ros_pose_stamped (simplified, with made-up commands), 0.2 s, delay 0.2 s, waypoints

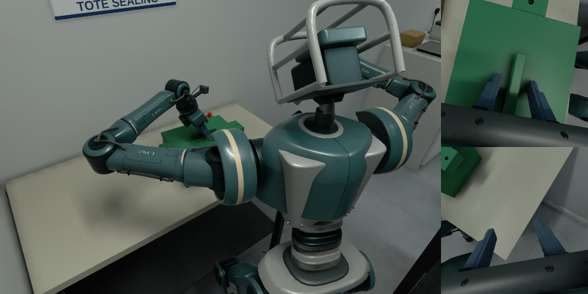R 479 -219 198, 22 45 -86, 89 -46 -1, 60. L 414 183 146, 13 -43 -89, -96 -27 -1, 42. Base. Camera -469 404 763, 76 -25 -60, -29 -96 3
right_pose: {position: {x: 0.4793, y: -0.2187, z: 0.1979}, orientation: {x: -0.825, y: -0.502, z: -0.218, w: 0.141}}
right_gripper: {position: 0.0599}
left_pose: {position: {x: 0.4135, y: 0.1835, z: 0.1460}, orientation: {x: 0.775, y: -0.588, z: 0.185, w: 0.137}}
left_gripper: {position: 0.0416}
base: {forward: 0.0000, left: 0.0000, turn_left: 0.000}

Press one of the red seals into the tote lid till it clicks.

right_pose: {position: {x: 0.4787, y: -0.2190, z: 0.1979}, orientation: {x: -0.824, y: -0.502, z: -0.221, w: 0.138}}
left_pose: {position: {x: 0.4122, y: 0.1874, z: 0.1549}, orientation: {x: 0.777, y: -0.585, z: 0.185, w: 0.139}}
base: {forward: 0.0000, left: 0.0001, turn_left: 0.000}
